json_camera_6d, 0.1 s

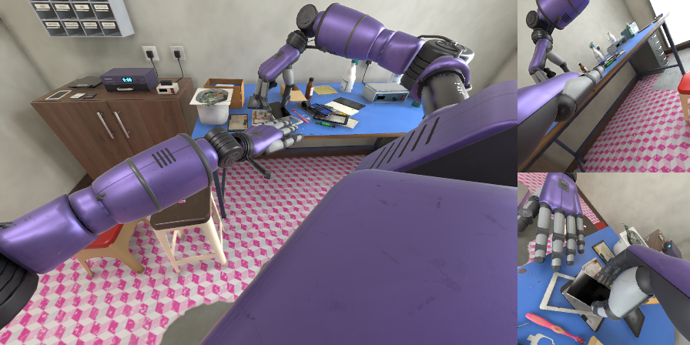R 79 -331 914, 5 65 75, -94 28 -18, 59, tips 24 37 218, 42 120 219, 11 124 220, -18 75 98, -39 74 89. L 68 -46 798, 23 45 86, -49 82 -30, 51, tips 97 -182 130, 46 -250 171, 8 -268 179, -31 -254 171, -70 -215 149. Camera 1120, 1 -74 -68
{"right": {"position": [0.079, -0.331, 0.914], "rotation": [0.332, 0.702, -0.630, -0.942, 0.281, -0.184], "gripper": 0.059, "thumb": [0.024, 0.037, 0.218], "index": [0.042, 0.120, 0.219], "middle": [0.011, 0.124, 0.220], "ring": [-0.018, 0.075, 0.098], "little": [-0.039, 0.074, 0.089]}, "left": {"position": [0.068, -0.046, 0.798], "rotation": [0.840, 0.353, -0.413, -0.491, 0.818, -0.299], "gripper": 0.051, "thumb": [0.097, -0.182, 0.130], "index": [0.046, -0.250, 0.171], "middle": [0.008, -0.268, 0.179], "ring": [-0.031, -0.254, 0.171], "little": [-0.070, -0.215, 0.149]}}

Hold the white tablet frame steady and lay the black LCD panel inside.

{"right": {"position": [0.092, -0.324, 0.908], "rotation": [0.474, 0.662, -0.581, -0.880, 0.373, -0.294], "gripper": 0.044, "thumb": [0.027, 0.051, 0.216], "index": [0.041, 0.115, 0.218], "middle": [0.011, 0.118, 0.218], "ring": [-0.018, 0.075, 0.098], "little": [-0.038, 0.074, 0.089]}, "left": {"position": [0.068, -0.045, 0.799], "rotation": [0.840, 0.354, -0.412, -0.491, 0.818, -0.299], "gripper": 0.051, "thumb": [0.097, -0.182, 0.130], "index": [0.047, -0.253, 0.167], "middle": [0.008, -0.268, 0.179], "ring": [-0.031, -0.254, 0.171], "little": [-0.070, -0.215, 0.149]}}
